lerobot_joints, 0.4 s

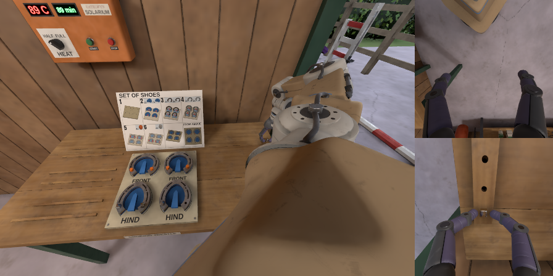R joints 78 97 -118 61 -53 20 24, 108 -729 37, 0 0 -100, 80 60 1, 22, tips 0 -19 146, 0 19 146. L joints 100 49 -117 123 -70 -6 111, 306 313 97, 0 0 -100, -63 77 0, 126, tips 0 74 147, 0 -73 147. Torso joints 539. Base. Head -56 44. Camera 63 -70 612, 40 -60 -70, -83 -56 0
{"right_j1.pos": 78.2, "right_j2.pos": 96.9, "right_j3.pos": -118.3, "right_j4.pos": 61.4, "right_j5.pos": -53.3, "right_j6.pos": 19.9, "right_j7.pos": 23.7, "right_grip.pos": 17, "right_thumb_x.pos": 0.0, "right_thumb_y.pos": -19.3, "right_thumb_z.pos": 146.0, "right_index_x.pos": 0.0, "right_index_y.pos": 19.0, "right_index_z.pos": 146.2, "left_j1.pos": 100.1, "left_j2.pos": 49.5, "left_j3.pos": -117.2, "left_j4.pos": 123.4, "left_j5.pos": -69.9, "left_j6.pos": -6.0, "left_j7.pos": 110.8, "left_grip.pos": 100, "left_thumb_x.pos": 0.0, "left_thumb_y.pos": 74.1, "left_thumb_z.pos": 146.5, "left_index_x.pos": 0.0, "left_index_y.pos": -73.0, "left_index_z.pos": 146.8, "t1.pos": 539.1, "forward.pos": 0.0, "left.pos": 0.0, "turn_left.pos": 0.0, "pan.pos": -56.3, "tilt.pos": 44.2}

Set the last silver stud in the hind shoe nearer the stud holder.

{"right_j1.pos": 78.2, "right_j2.pos": 96.9, "right_j3.pos": -118.3, "right_j4.pos": 61.4, "right_j5.pos": -53.3, "right_j6.pos": 19.9, "right_j7.pos": 23.7, "right_grip.pos": 7, "right_thumb_x.pos": 0.0, "right_thumb_y.pos": -10.8, "right_thumb_z.pos": 146.1, "right_index_x.pos": 0.0, "right_index_y.pos": 12.7, "right_index_z.pos": 146.3, "left_j1.pos": 100.1, "left_j2.pos": 49.5, "left_j3.pos": -117.2, "left_j4.pos": 123.4, "left_j5.pos": -69.8, "left_j6.pos": -6.0, "left_j7.pos": 110.7, "left_grip.pos": 100, "left_thumb_x.pos": 0.0, "left_thumb_y.pos": 74.0, "left_thumb_z.pos": 146.6, "left_index_x.pos": 0.0, "left_index_y.pos": -72.6, "left_index_z.pos": 146.9, "t1.pos": 539.1, "forward.pos": -0.1, "left.pos": -0.2, "turn_left.pos": 0.0, "pan.pos": -56.3, "tilt.pos": 44.2}
